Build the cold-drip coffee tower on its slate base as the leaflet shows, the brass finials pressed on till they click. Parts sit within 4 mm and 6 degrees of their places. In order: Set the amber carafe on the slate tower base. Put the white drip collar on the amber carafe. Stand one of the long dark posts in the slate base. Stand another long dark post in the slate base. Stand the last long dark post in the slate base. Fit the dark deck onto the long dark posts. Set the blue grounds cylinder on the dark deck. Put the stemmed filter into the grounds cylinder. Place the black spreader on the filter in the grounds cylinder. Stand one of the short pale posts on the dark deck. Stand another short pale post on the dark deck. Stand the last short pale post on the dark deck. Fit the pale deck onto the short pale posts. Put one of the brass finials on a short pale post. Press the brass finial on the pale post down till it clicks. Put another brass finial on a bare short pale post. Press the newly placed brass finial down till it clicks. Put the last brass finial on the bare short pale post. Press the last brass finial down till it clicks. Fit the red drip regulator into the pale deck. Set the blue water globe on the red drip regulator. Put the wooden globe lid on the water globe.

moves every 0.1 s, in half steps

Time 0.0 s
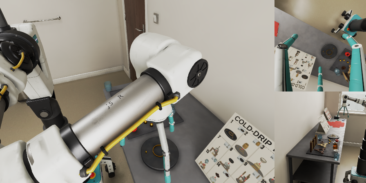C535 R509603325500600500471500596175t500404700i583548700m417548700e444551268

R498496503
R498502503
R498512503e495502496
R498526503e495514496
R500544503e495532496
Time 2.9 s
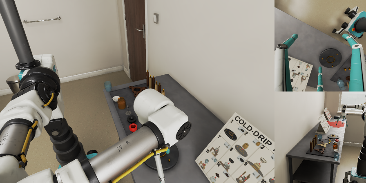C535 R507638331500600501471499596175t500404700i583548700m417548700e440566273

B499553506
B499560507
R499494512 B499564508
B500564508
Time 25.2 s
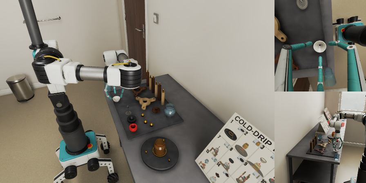C535 R454669486500600499405500531067t500460700i534520699m465520699e489585406

hold
hold
R499514502
R500528503
R500538503
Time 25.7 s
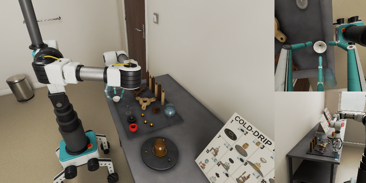C535 R455671486500600499405500531067t500460700i534520699m465520699e489586406

R500538503
R499526502
hold
hold
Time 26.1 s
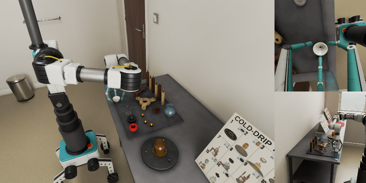C535 R455676486500600499405500531067t500460700i534520699m465520699e488589406

Rt500503500i498499501m502499501
Rt500505500i496498501m504498501
Rt500505500i496497500m504497500
Rt500506500i495497500m504497500
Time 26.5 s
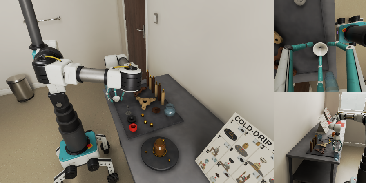C535 R455676486500600499405500531059t500465700i531518700m469518700e488589406

Rt500506500i495497500m505497500
Rt500506500i495497500
Rt500506500i495497500m505497500
Rt500502499i498499499m502499499
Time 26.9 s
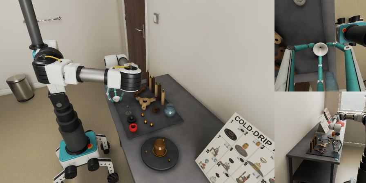C535 R455676486500600499405500531048t500471700i526515700m473516700e488589406

Rt500507498i490494497m510494497
Rt500513496i482490495m517490495
Rt500518495i478487493m522487493
hold
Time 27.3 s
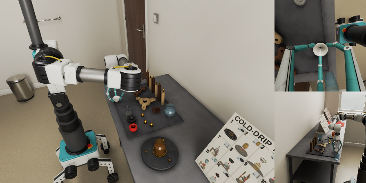C535 R455676486500600499405500531044t500473699i524515699m474516699e488589406

Rt500516496
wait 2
R497480500
R501458496
R511428481
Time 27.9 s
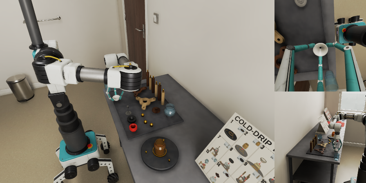C535 R455673485500600499405500531044t500473699i524515699m474516699e488588405

R522408461e491448433
R538404433e480442400
R551412407e466448372
R561430389e452462355
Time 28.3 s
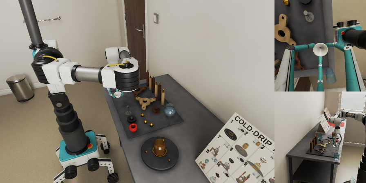C535 R461659475500600500405500531044t500473699i524515699m474516699e486580393

R569446380e439476342
R572460373e428486346
R575470370e419494354
R573476368e411498357
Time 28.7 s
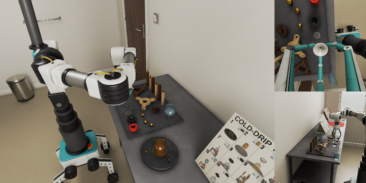C535 R473653456500600500405500531044t500473699i524514699m474516699e477576370

R573478368e408500373
R575480367e406504385
R575480367e407506399
R576480368e411506413
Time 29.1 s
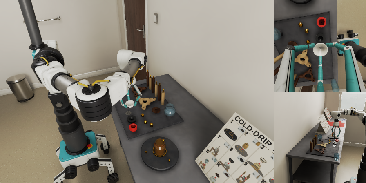C535 R485651435500600500405500531044t500473699i524514699m474516699e463577352

R575480367e414504423
R575480367
R575480367
R575480367
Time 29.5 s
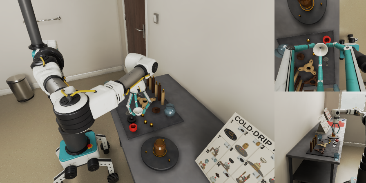C535 R497648415500600500405500531044t500473699i524514699m474516699e451577341

R575480367
R576480368
R576480368
R575484367
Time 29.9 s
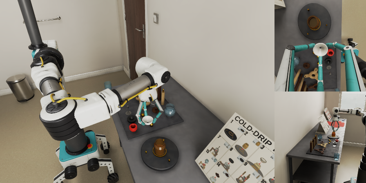C535 R510645394500600500405500531044t500473699i524514699m474516699e443578336

R574490371
R564508386
R551528407t500515496i478488493m521486493
R532540440
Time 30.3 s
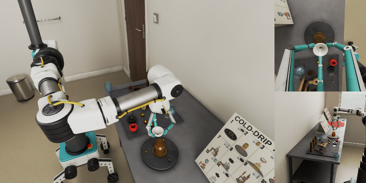C535 R520647377500600500405500531044t500473699i524515699m474515699e441578335

R517540467
R505532488
R500522497
hold
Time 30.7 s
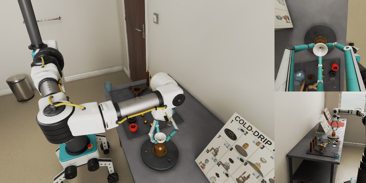C535 R521653374500600499405500531044t500473699i524515699m474515699e441579335

hold
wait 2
R497498500
R497500500502500501500
R497504500
